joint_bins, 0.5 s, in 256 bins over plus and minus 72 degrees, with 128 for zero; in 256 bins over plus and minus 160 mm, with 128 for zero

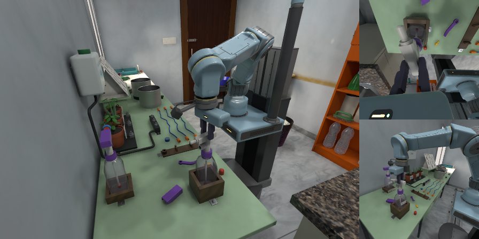R joints -66 48 -45 66 5 92 162, 501 436 245, 0 1 -100, 26 -97 -1, 21. Torso joints 494. Camera 715 845 523, -28 -85 -45, -94 33 -4

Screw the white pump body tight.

128 128 128 128 128 128 128 126 128
